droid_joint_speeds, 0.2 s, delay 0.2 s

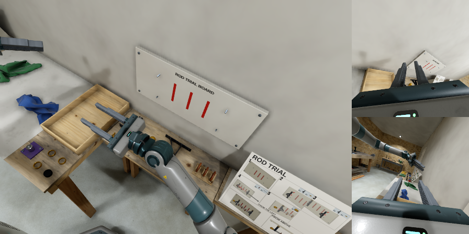R joints 36 32 -51 128 -98 28 -35, 468 96 409, 11 99 1, 97 -11 19, 56. L joints -11 84 10 108 -38 28 -10, 616 434 450, 72 -64 -25, -26 -59 76, 28. Torso joints 909. Base. Camera 180 -244 951, 60 14 -79, 39 -91 14

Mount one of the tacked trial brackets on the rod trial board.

[-0.59, 0.12, 0.35, -0.26, 0.79, 0.24, -0.77, 0.66, 0.07, -0.23, -0.39, 0.21, 0.13, -0.57, 0.24, 0.81, 0.000, 0.000, 0.000, 0.00]
